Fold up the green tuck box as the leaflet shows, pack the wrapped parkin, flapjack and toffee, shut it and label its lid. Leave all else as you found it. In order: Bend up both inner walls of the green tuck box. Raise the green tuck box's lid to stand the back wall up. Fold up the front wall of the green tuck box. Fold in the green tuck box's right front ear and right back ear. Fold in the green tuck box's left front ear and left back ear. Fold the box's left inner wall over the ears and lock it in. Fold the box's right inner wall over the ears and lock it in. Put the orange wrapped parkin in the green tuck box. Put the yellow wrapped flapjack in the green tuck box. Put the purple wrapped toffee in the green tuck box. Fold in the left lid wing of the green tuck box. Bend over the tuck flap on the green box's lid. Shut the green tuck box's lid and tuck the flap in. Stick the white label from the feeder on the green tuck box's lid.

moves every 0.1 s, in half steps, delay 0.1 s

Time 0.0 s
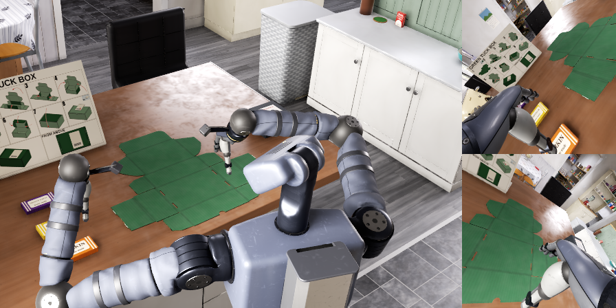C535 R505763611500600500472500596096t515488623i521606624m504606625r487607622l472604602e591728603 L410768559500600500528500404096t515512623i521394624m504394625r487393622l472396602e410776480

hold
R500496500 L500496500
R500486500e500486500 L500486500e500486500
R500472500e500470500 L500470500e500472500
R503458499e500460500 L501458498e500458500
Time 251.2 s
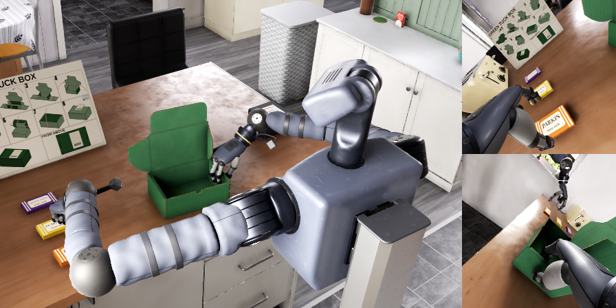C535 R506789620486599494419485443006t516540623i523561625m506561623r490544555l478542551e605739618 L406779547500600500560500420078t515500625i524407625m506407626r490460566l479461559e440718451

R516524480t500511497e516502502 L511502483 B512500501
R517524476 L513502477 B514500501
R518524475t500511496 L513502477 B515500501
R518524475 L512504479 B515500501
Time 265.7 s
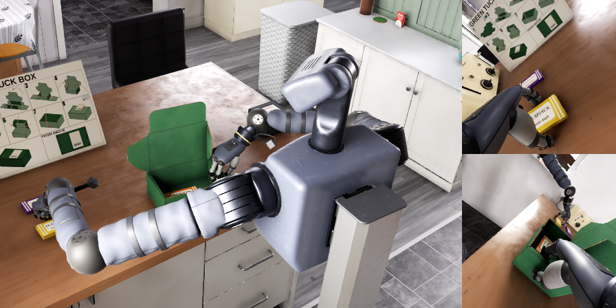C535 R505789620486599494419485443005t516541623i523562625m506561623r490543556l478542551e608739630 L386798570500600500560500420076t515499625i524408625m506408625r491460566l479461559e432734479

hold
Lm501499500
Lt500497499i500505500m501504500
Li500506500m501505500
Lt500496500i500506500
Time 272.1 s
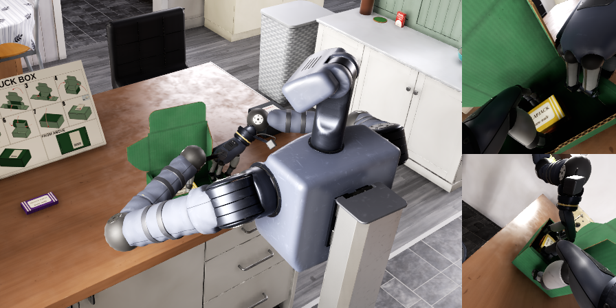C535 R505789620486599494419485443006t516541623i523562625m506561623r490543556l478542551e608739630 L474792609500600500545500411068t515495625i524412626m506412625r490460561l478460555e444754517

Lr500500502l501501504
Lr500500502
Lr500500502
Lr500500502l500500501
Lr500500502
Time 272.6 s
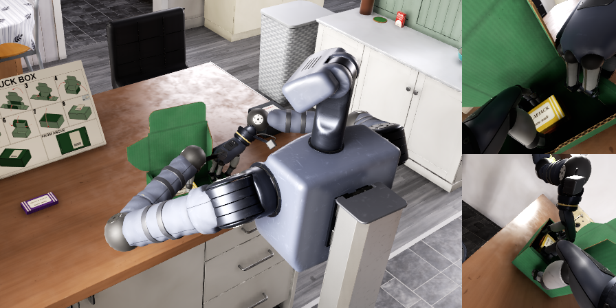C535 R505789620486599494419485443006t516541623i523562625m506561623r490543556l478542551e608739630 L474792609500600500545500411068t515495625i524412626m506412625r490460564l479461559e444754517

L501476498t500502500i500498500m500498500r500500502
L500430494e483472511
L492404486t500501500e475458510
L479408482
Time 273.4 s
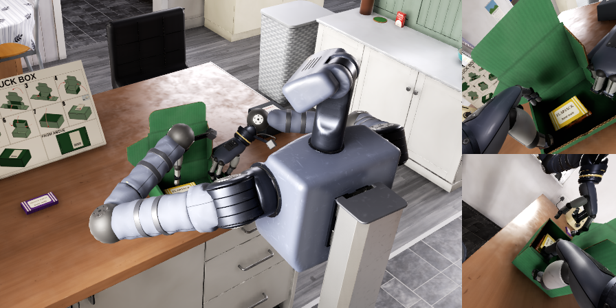C535 R505789620486599494419485443006t516541623i523562625m506561623r490543556l478542551e608740630 L461770600500600500545500411072t515497625i524410626m506410625r490460566l478461559e435742508

L399498455
L398502459
L396504471500496500500e487466438
L394508487499494502500
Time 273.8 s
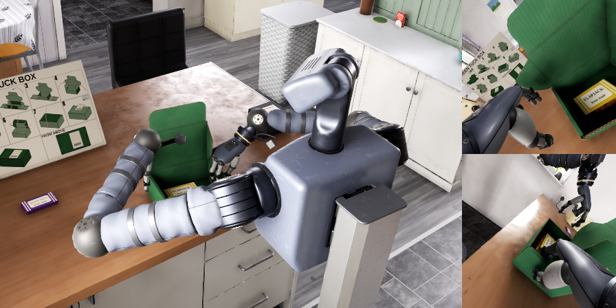C535 R505789620486599494419485443006t516541623i523562625m506561623r490543556l478542551e608739630 L439770591501600500546500411072t515497625i524410626m506410625r490460566l478461559e431736492

L391512501499494502500
L391516507500494500500
L390514511500492500500
L390514511500492500500
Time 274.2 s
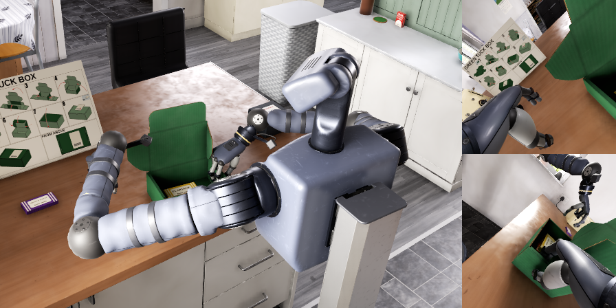C535 R505789620486599494419485443006t516541623i523562625m506561623r490543556l478542551e608739630 L416773591501600499550499414072t515497625i524410626m506410625r490460566l478461559e430734490

L390516511500492500500
L390516511501492503500
L390516511501492503500
L391514513501492503500
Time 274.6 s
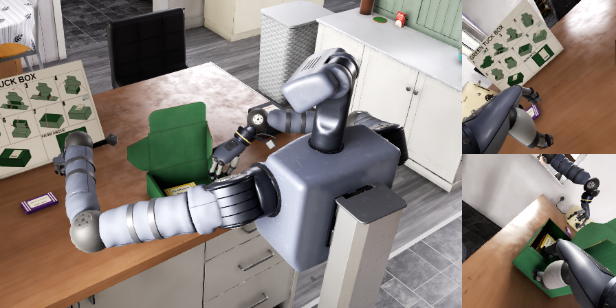C535 R505789620486599494419485443006t516541623i523562625m506561623r490543556l478542551e608739630 L392776593501600500555499417072t515497625i524410626m506410625r490460566l478461559e430734497

L391516513499492502500
L393516512500492500500
L416512510500492500500
L457506506
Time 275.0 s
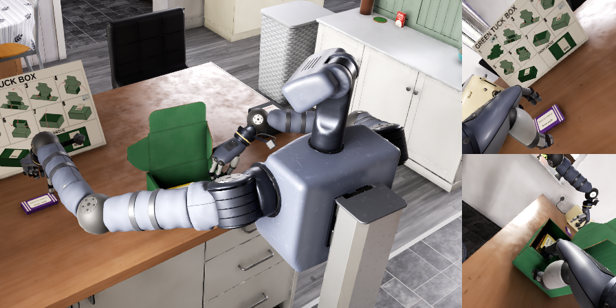C535 R505789620486599494419485443006t516541623i523562625m506561623r490543556l478542551e608739630 L370779595502600500560499420072t515497625i524410626m506410625r490460566l478461559e432732513

hold
hold
hold
hold
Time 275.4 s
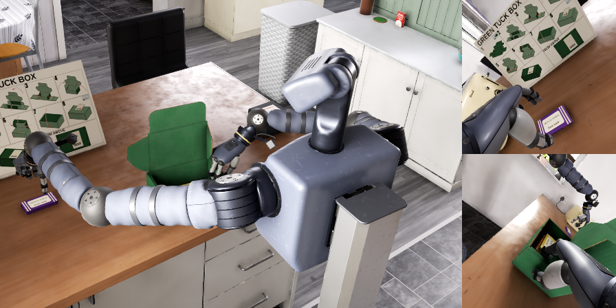C535 R505789620486599494419485443006t516541623i523562625m506561623r490543556l478542551e608739630 L369779595501600500560499420072t515497625i524410626m506410625r490460566l478461559e432732514

L501500503
L501500503
Rt500510496
hold
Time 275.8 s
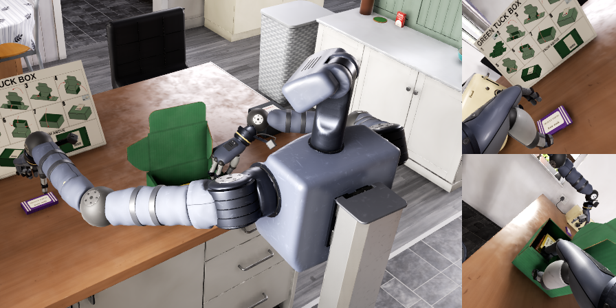C535 R505789620486599494419485443006t516541623i523562625m506561623r490543556l478542551e608739630 L369779596501600500560499420072t515497625i524410626m506410625r490460566l478461559e432732514

hold
L496526501
L490552498500498500500
L492564497
L496556499
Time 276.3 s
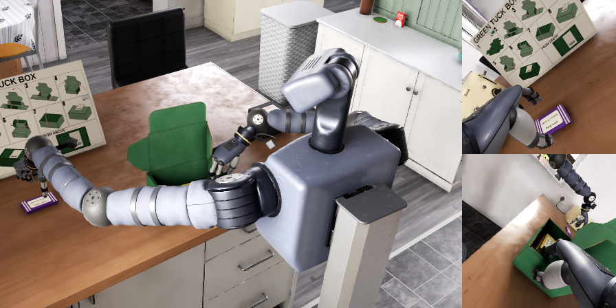C535 R505789620486599494419485443006t516541623i523562625m506561623r490543556l478542551e608739630 L368786595501600500561499421072t515497625i524410626m506410625r490460566l478461559e434734517

L498544499
L500534500
L500528500
L500524500
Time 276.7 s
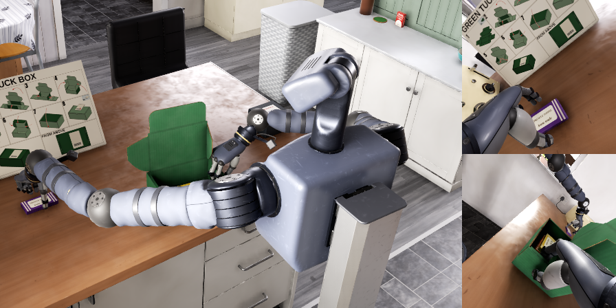C535 R505789620486599494419485443006t516541623i523562625m506561623r490543556l478542551e608739630 L367796595501600500561499421072t515497625i524410626m506410625r490460566l478461559e436737519

L499514502
hold
L500502500
Lm500499500
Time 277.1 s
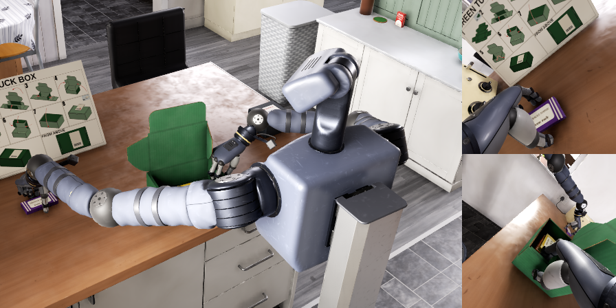C535 R505789620486599494419485443006t516541623i523562625m506561623r490543556l478542551e608739630 L367798595501600500561500421071t515497625i524410626m506411625r490460566l478461559e436737520

Lt500497500i500504500m500504500
Lt500496500m500505500
L500502500500500500500i500504500
Lt500496500i500505500m500505500
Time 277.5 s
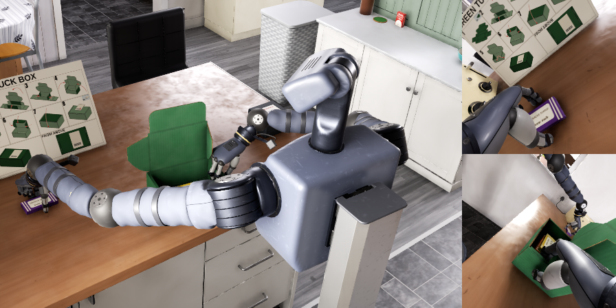C535 R505789620486599494419485443006t516541623i523562625m506561623r490543556l478542551e608739630 L367798595500600500561500421065t515494625i524413626m506413625r490460566l478461559e436738520

Lm500505500
Lt500496500i500505500m500505500
Lt500497500i500505500m500505500
Lt500496500i500505500m500505500
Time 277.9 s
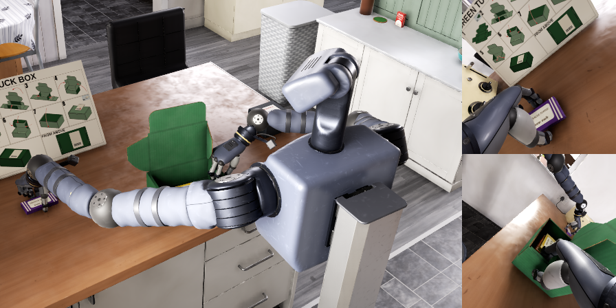C535 R505789620486599494419485443006t516541623i523562625m506561623r490543556l478542551e608739630 L367798595500600500561500421057t515490625i524418626m506418625r490460566l478461559e436738520

Lt500496500i500505500m500505500
Lt500496500i500505500m500505500
Lt500496500i500505500m500505500
Lt500501500i500506500m500499500
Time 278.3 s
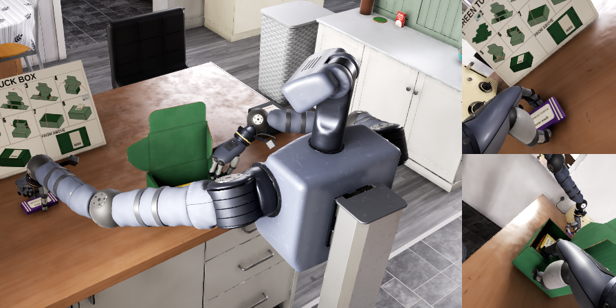C535 R505789620486599494419485443006t516541623i523562625m506561623r490543556l478542551e608739630 L367798595500600500561500421049t515487625i524423626m506424625r490460566l478461559e436738520

Li500506500m500499500
Lt500497500i500502500m500502500
Lt501490499i499502499m500505499r500500498l501499499
Lt501486499i499504499m500506499r500500497l501500497
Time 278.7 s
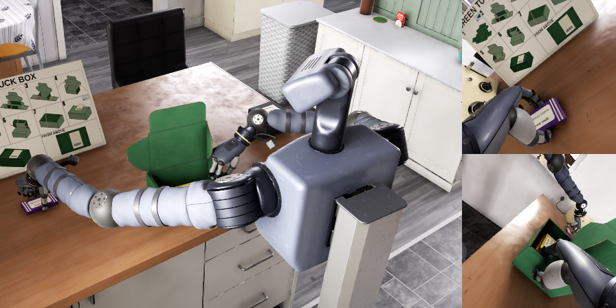C535 R505789620486599494419485443006t516541623i523562625m506561623r490543556l478542551e608739630 L367798595500600500561500421048t515488625i524425626m506424625r490460566l478461559e436738520

Lt501487498i499505499
Lt501487498i499507499m500507498r500500497l501500497
Lr500500497
Ll501500498
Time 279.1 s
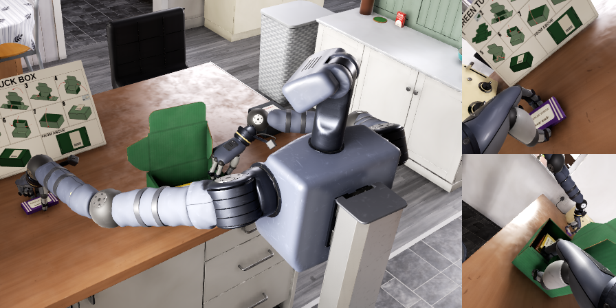C535 R505789620486599494419485443006t516541623i523562625m506561623r490543556l478542551e608739630 L367798595500600500561500421046t515485624i524425625m506425625r490460562l479461556e436738520

Lt500488499r500500497l500500498
L500496500
L504470499m500506499r500499497l500500498
L513438500e480480463
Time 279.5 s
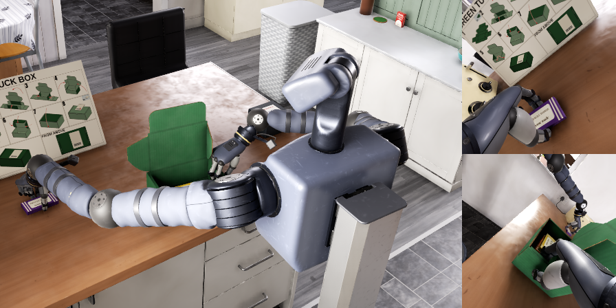C535 R505789620486599494419485443006t516541623i523562625m506561623r490543556l478542551e608739630 L368796595500600500561500421046t515486625i524425625m506425625r490460559l479461553e435737518

L528428500
L544436497500502500500r500499498l500499499
L569452493500506500500
L589466490500508500500
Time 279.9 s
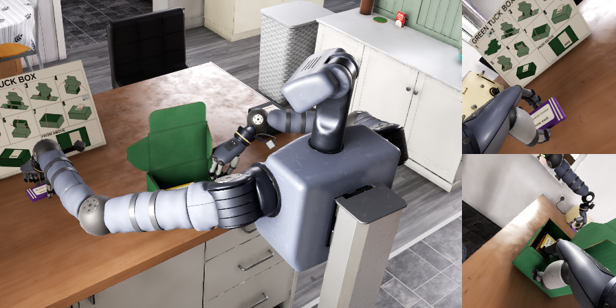C535 R505789620486599494419485443006t516541623i523562625m506561623r490543556l478542551e608739630 L377782595500600500560500420046t515486625i524425625m506425625r490459557l479460552e431735506

L602476488501508498500i500506499r499498499l500499499
L607478488499508497500
L609478488499510497500
L609478488501510498500
